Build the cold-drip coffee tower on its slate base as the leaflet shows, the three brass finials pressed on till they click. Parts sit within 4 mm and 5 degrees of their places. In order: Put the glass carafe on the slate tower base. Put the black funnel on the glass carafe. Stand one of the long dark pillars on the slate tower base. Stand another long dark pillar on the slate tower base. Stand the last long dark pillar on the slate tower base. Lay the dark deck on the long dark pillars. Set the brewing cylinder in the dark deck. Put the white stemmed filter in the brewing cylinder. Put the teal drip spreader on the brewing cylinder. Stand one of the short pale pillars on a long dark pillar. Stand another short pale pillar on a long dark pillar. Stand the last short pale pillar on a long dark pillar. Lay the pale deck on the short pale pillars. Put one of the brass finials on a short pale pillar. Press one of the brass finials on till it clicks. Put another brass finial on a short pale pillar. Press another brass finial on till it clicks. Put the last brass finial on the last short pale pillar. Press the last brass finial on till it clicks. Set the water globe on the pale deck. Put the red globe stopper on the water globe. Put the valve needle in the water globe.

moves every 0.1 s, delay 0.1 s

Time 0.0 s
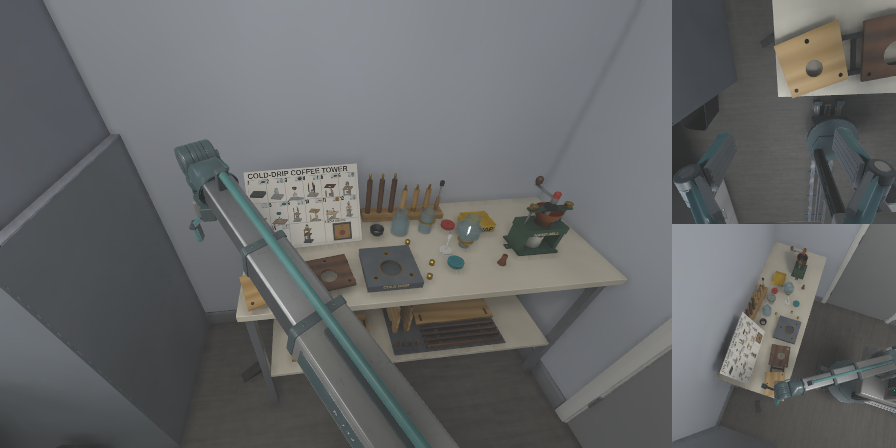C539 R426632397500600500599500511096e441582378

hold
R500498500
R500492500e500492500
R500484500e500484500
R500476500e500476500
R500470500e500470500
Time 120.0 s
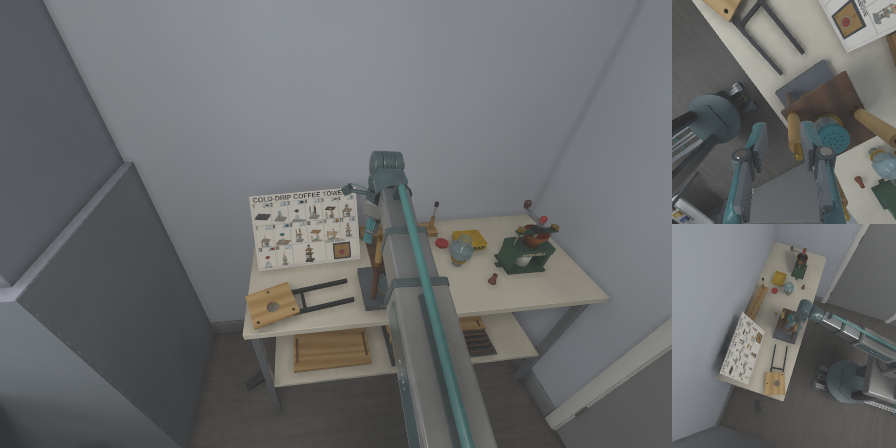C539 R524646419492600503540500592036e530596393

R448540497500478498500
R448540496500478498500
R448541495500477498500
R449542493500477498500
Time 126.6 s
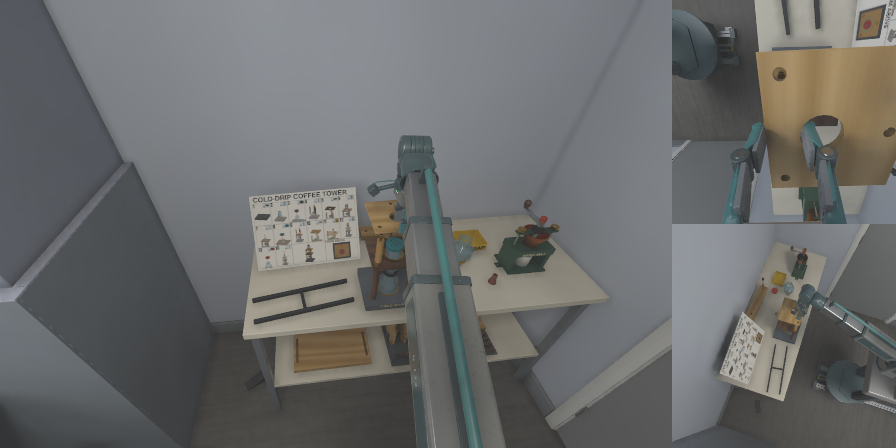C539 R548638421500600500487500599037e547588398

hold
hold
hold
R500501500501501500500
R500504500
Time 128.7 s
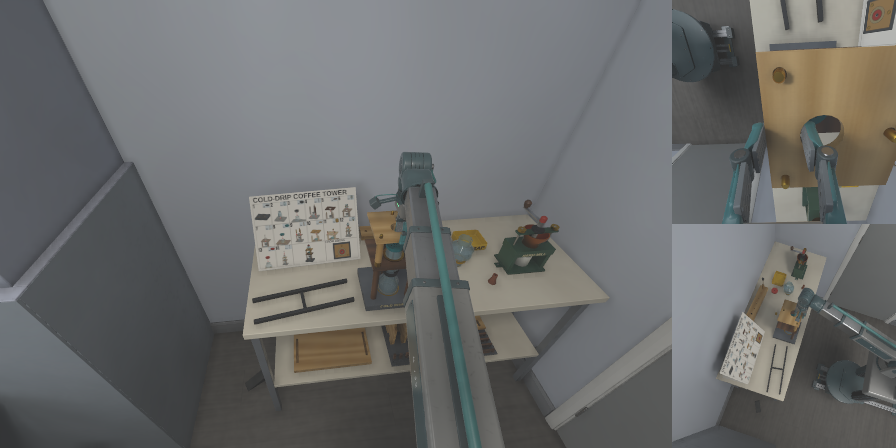C539 R550648421500600500489500599037e548597397

R500501500500500500515
hold
hold
hold
hold
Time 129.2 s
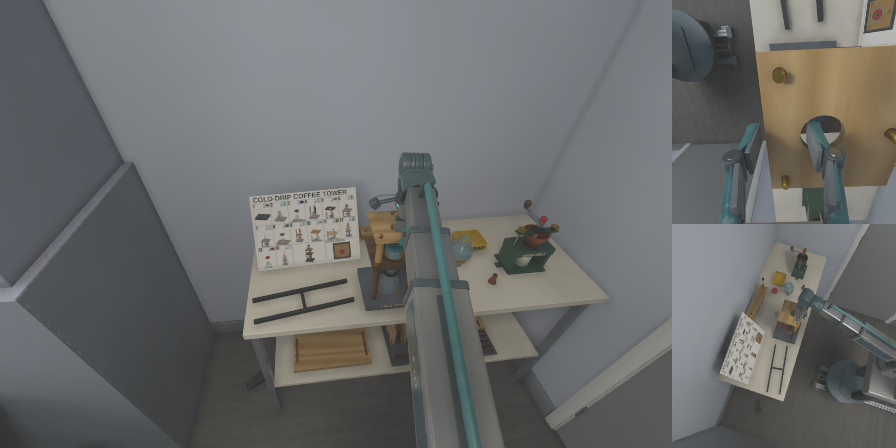C539 R550648421500600500489500599052e548597397

hold
R500497500
R500488500
R502478501500502501500
R508469504500504501500
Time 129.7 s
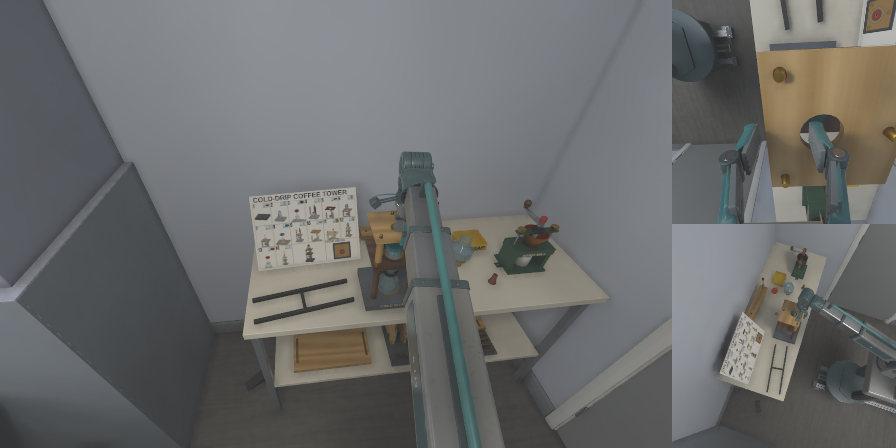C539 R550647421500600500489500599052e548596397

R516465509500507502500
R529472518500508502500
R540484525500509503487
R548502528500508503500
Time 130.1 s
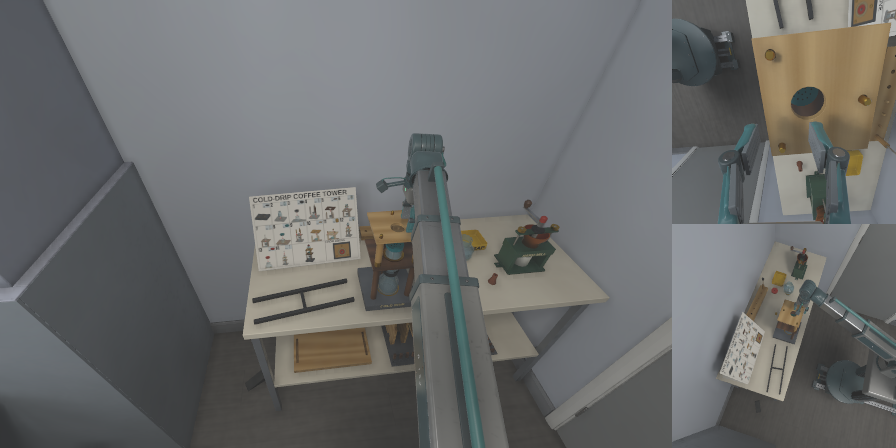C539 R555636424498600500496500600052e554586401

R550517528500507502500
R547532524500506501500
R542542520500505501500
R536550516500505501500
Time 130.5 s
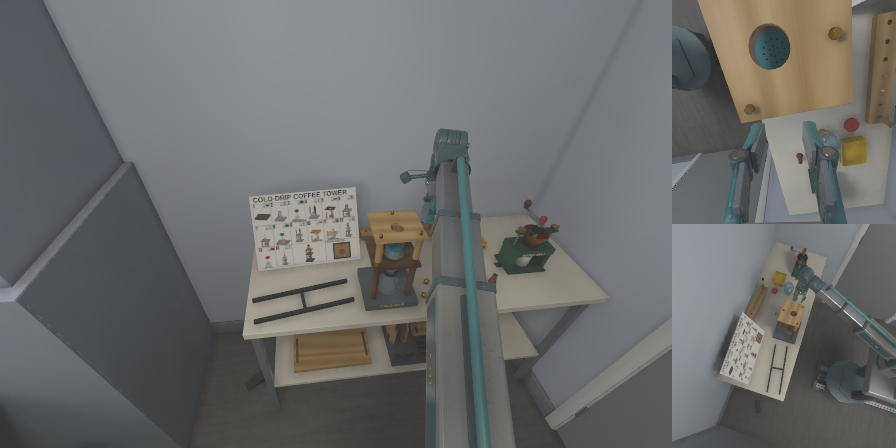C539 R572640434495600500505500600039e570589410

R531554514500504501500
R526557512500504501500
R522559510501504501500
R516561507501504501500
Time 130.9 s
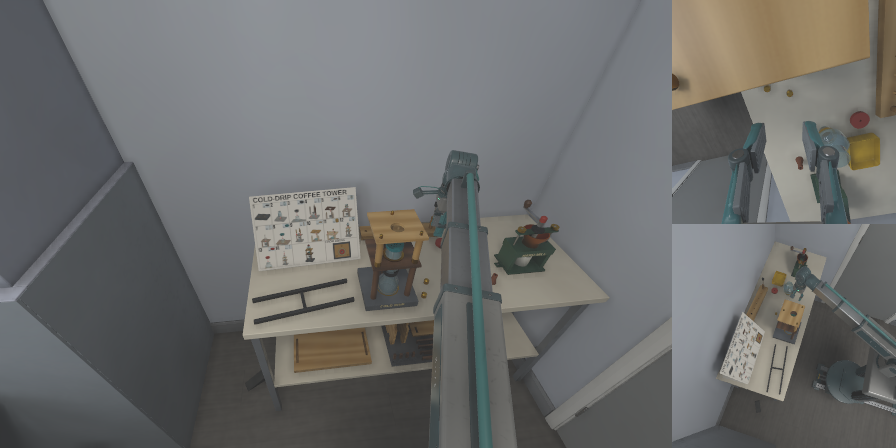C539 R584659440493600500511501599039e581606416

R511562504501504500500
R506563502500504500500
R503564501500504501500
R501564501500504501500
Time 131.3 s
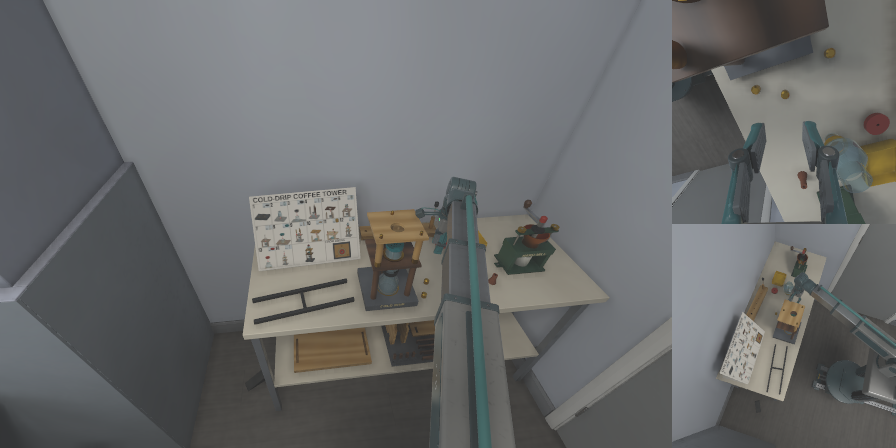C539 R588681442492600501516500599039e586625417

R500564500501504501500
R500561500501504501500
R500555500501503501500
R500543500500502501500
